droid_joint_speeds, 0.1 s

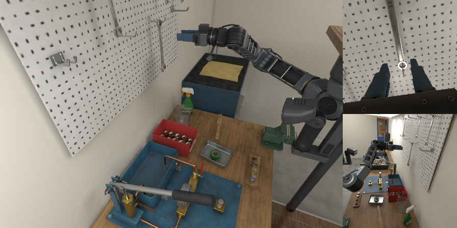R joints 51 88 -58 118 27 -74 59, 949 -14 674, 100 0 -5, 0 100 0, 42. Torso joints 421. Camera 640 779 917, 33 -71 -62, -91 -41 -2

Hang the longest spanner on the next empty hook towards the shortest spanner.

done
